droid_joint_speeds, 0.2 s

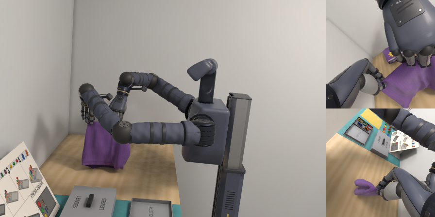R joints 112 35 -91 106 110 -72 -5, 454 -52 1059, 1 -23 -97, 23 95 -22, 0, tips 12 39 125, 18 51 126, 4 51 126, -13 47 122, -27 49 109. L joints 87 16 -64 69 104 -73 -33, 591 -45 1055, 1 -18 -98, -10 98 -18, 1, tips 14 -32 125, 19 -49 125, 3 -48 126, -12 -47 122, -28 -49 109. Torso joints 624. Base. Camera 228 1734 1536, 1 -98 -21, -100 -3 9

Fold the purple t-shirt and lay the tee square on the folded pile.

[0.12, 0.01, 0.08, -0.14, 0.14, -0.29, -0.10, 1.00, 0.000, 0.000, 0.000, 0.000, 0.000, 0.000, 0.000, 0.000, 0.000, 0.000, 0.000, 0.000, 0.000, 0.000, 0.000, 0.12, -0.16, 0.07, -0.20, 0.05, -0.04, 0.01, 1.00, 0.000, 0.000, 0.000, 0.000, 0.000, 0.000, 0.000, 0.000, 0.000, 0.000, 0.000, 0.000, 0.000, 0.000, 0.000, 0.000, 0.000, 0.000, 0.00]
